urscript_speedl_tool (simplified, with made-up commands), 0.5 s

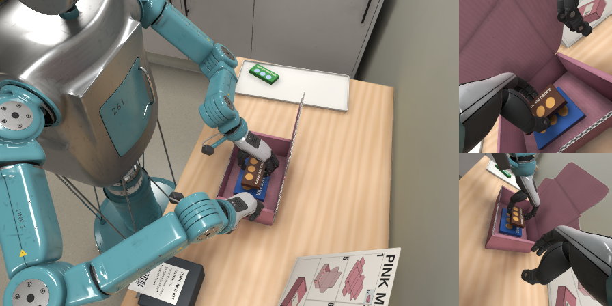R 20 729 327, 1 100 1, 78 -2 63, 45, tips 15 17 124, 21 76 125, 4 77 125. L 70 779 506, 2 100 2, -96 1 28, 48, tips 15 -14 124, 21 -77 125, 4 -78 125. Base. Camera 848, 0 81 58, 100 0 0

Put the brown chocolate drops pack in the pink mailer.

right: speedl(in_tool([0.000, 0.000, 0.000, 0.00, 0.00, 0.00]), a=5)
right: rq_move(135)
right: set_thumb([0.000, 0.000, 0.000])
right: set_index([0.000, 0.000, 0.000])
right: set_middle([0.000, 0.000, 0.000])
left: speedl(in_tool([0.001, 0.003, 0.060, 0.00, 0.00, 0.00]), a=5)
left: rq_move(165)
left: set_thumb([0.000, 0.000, 0.000])
left: set_index([0.000, 0.000, 0.000])
left: set_middle([0.000, 0.000, 0.000])
set_base([0.000, 0.000, 0.000])
